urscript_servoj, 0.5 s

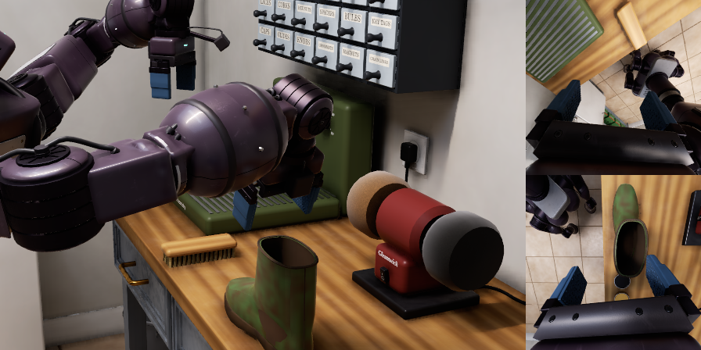R joints 107 31 -65 72 -68 93 -79, 654 78 248, -28 25 -92, 58 82 5, 94. L joints -55 82 102 133 120 -108 31, 302 455 332, 0 0 -100, 0 -100 0, 94. Torso joints 180. Camera 1011 -911 614, -34 90 -29, 93 36 1
servoj([1.8712, 0.5378, -1.1337, 1.2520, -1.1837, 1.6241, -1.3756]) # right
rq_move(0) # right
servoj([-0.9673, 1.4234, 1.7732, 2.3278, 2.0958, -1.8862, 0.5406]) # left
rq_move(0) # left
set_torso([0.180])

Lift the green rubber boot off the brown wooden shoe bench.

servoj([1.8188, 0.4897, -1.1208, 1.0405, -1.1431, 1.5892, -1.3432]) # right
